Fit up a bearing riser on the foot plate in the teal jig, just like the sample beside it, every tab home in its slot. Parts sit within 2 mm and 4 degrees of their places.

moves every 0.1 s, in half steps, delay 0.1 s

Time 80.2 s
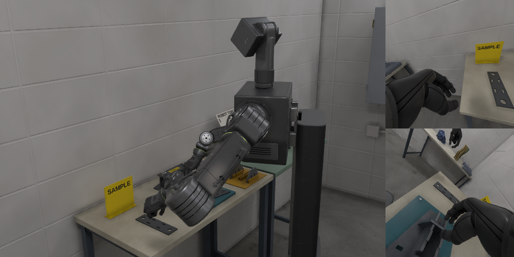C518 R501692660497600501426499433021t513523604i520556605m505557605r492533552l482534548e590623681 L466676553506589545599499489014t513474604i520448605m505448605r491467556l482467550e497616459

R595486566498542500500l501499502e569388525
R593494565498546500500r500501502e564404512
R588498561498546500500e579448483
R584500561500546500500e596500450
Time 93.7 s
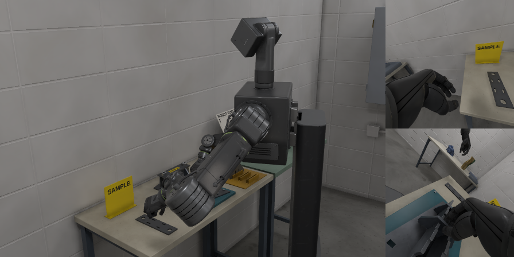C518 R507703668496600495441494420001t512531604i520546605m504544605r492536547l482535543e587640670 L466676553506589544599499489014t513474604i520448605m505448605r491467556l482467550e497616459

R502508498
R502506498
Rm501493497
hold
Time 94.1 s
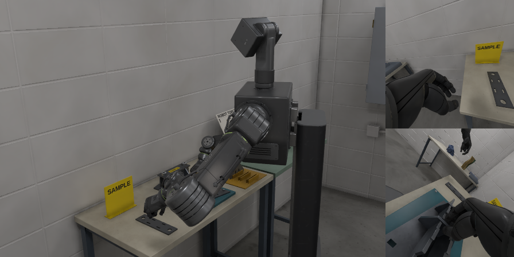C518 R507704668496600495441494420001t512531604i520546605m504544605r492536547l482535543e587640669 L466676553506589544599499489014t513474604i520448605m505448605r491467556l482467550e497616459

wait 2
Rt500510496i499496498m499495497
R502498498t500503499i500499499m500498499
R502496498t500499500i500501500m500501500
R502494498t500499500i500501500m500501500
R502492498t500498500i500502500m500502500
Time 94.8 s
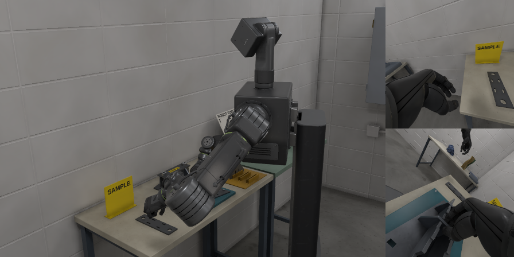C518 R506704668497600495441494420004t512529604i520546605m506546606r492536547l482535543e587640669 L466676553506589544599499489014t513474604i520448605m505448605r491467556l482467550e497616459

R502486500t500498500i500503500m500503500
R502474500t500495500i500507500m500506500r500499501l500500501
R502458500t500498500i500505500m500505500l500499502
R508438506500508500500t500494500i500507500m500508500r500497503l500498504
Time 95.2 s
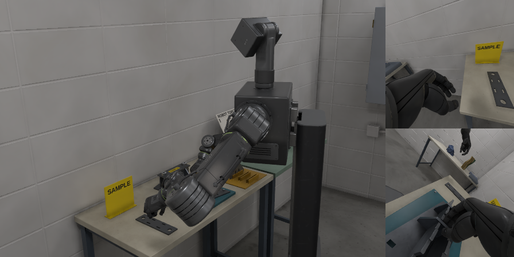C518 R507701668496600495440494420012t512526604i520551605m506550605r492536548l482535543e588639671 L466676553506589544599499489014t513474604i520448605m505448605r491467556l482467550e497616459

R517424515500518500500t500497500r500499505l500499503
R531426535500530500500r500500504
R546440552500538500500r500500503l501500501
R555458566500544500500t501500500l500500501
